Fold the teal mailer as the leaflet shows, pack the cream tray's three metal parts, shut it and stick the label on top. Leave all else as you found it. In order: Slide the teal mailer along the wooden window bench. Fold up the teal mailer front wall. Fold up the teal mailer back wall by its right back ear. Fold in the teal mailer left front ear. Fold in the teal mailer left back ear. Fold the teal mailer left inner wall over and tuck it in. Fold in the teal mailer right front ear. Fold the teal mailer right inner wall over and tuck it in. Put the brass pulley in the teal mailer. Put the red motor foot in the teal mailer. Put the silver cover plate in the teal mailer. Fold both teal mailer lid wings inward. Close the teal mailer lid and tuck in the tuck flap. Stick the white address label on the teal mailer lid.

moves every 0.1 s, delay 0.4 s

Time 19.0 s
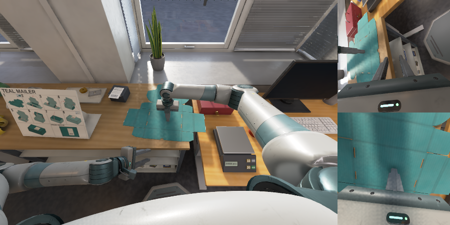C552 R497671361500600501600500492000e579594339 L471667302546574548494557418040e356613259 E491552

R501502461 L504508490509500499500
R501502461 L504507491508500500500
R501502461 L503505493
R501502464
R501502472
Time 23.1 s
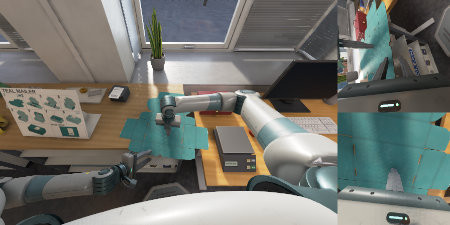C552 R498671336501600500599499485000e582599336 L472672309551564558490571430040e356614255 E491552

L505484521485500502500
L504491518480500503496
L503495514478500504500
L502496511477500504500
L502496509476500504500
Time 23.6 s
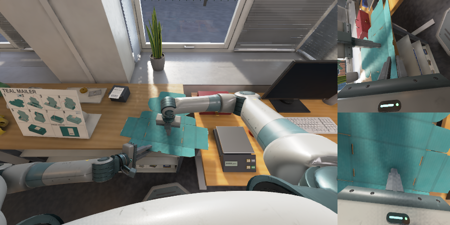C552 R498671338501600501599499485000e583599337 L473665314551569552489565425018e356607268 E491552

L502496509476499504500
L502496509475499504500e516465542
L502496509475499504500e516466539
L502497510476500504500
L502497509477500504500
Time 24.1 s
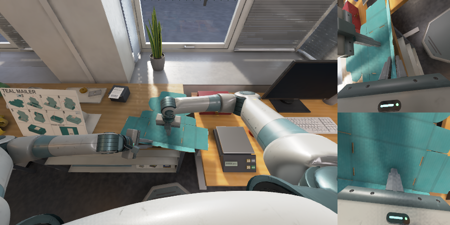C552 R498671337500600501599500485000e582599336 L473663319547584528486539409015e360594286 E491552

L502497507483500503500
hold
hold
L501499500499499500500
hold
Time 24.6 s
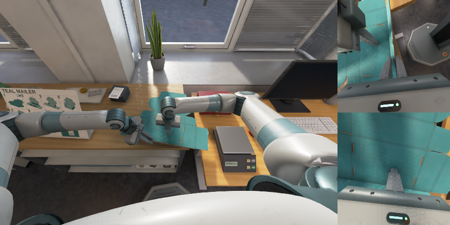C552 R498671337500600501599500485000e582599336 L474662322542591497485504401015e366583299 E491552

L501499500500499500485
hold
hold
hold
hold
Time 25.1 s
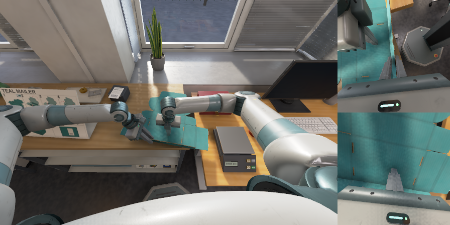C552 R498671337500600501599500485000e582599336 L474662322542591494485500401014e367582300 E491552

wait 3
R505488500500496503500
R508473501499492507510
R514458505498488512506
R520452508496487516510
R530459515495488519500 L501500498500499500500
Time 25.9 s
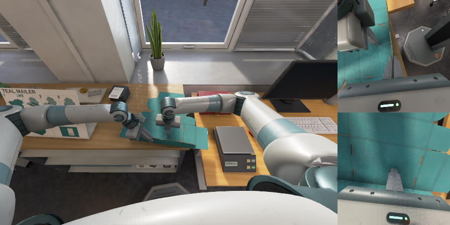C552 R498671336500600500599500486000e583599336 L474662323542591495485501401003e367582300 E491552

R539468522493490520515 L502500498500498500500
R547478528493491521500 L504500499500496500500
R550483532492493521508 L506500499499494500500
R552485533492493522500 L508500498499493500500
R552486533492494522508 L508499498500492500500
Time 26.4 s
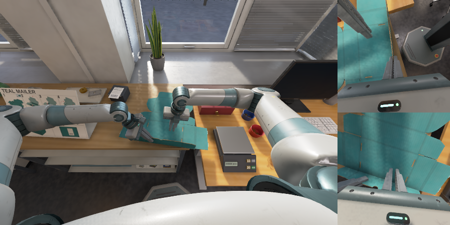C552 R505656340482598494598518501018e605590331 L474662322542591495486501401003e367582299 E491552

R552486533492494522500 L508498497500492499500
R552487533492494522507 L506497498500492497500
R549489533492493522500 L504495498500494495500
R543493532492493521500e496508500 L502493499500495493500
R532502531491493521500e480515512 L499492498499497492500
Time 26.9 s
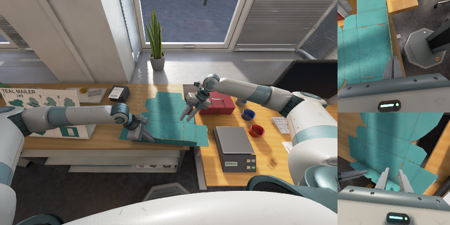C552 R525650353455587480588547506034e627586317 L476662322542591499494502400003e368584300 E491552

R521510530490493520500 L498492498499498491500
R509518527491494518500 L497493498499499492500
R499523523491495516503 L497495499499499493500
R491524515492495514500 L498496499
R481520504494496512500
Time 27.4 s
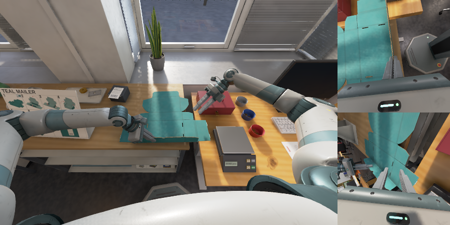C552 R544648368433564463567574505041e625590316 L477659322549587502501502400003e364586296 E491552

R473515494497497510500 L499498499500500498500
R469509487499498508500 L500499499500500498500
R469505484500499505494 L500499498
R472502484500500503500
R476500487
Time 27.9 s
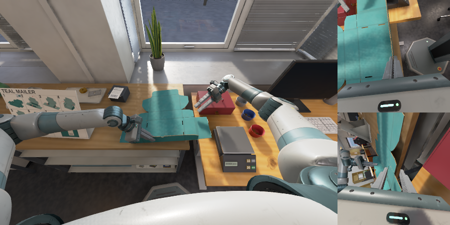C552 R542656374424545453551586501044e606600325 L477658322553585502502502400003e362585293 E491552

R484499491
hold
hold
hold
R499499499500500500461
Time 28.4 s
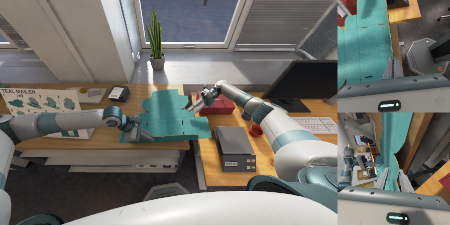C552 R531658369422540452546589501039e606605322 L477658322553585503502502400003e362586292 E491552

hold
hold
hold
hold
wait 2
R501499499 L500499499
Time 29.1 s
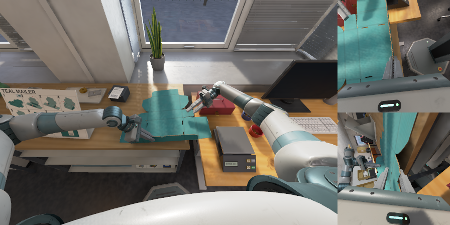C552 R530658368422540452546589500012e606605322 L477658322553584503502502400003e362586292 E491552

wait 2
R500497498505500494500e510489501
R499494498509499488500
R497492497512499484500
R497491496513500483500
R496493495514500483500 L500500498499500500500
R497494495515501484500 L500501499499500501500
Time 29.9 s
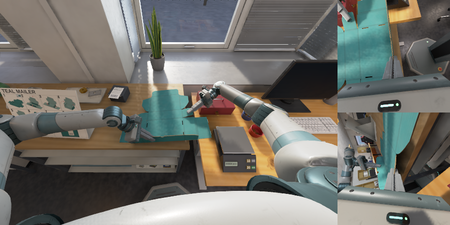C552 R530658368423543453548588502002e609603322 L477658322553584503501502400003e362586292 E491552

R497497495515502484500 L501502499499499502500
R497498495516502484500 L501502499500499503500
R497499494516503484500 L501501499500499503500
R496499494516504485500 L501501499
R496499493516505485500 L500501499499500502500
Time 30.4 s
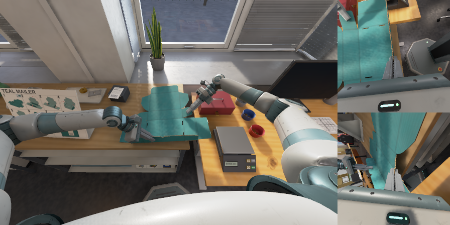C552 R528656367436567464567572516002e618594320 L477658322554584502501502400003e362586293 E491552

R496500492516505486500 L500502499499499503500
R496500492517505487500 L501502499500499503500
R496502492517506487500 L501502499500499503500
R496502492517507487500e500494503 L501502499500499503500
R496503492517507488500 L500502499500499503500
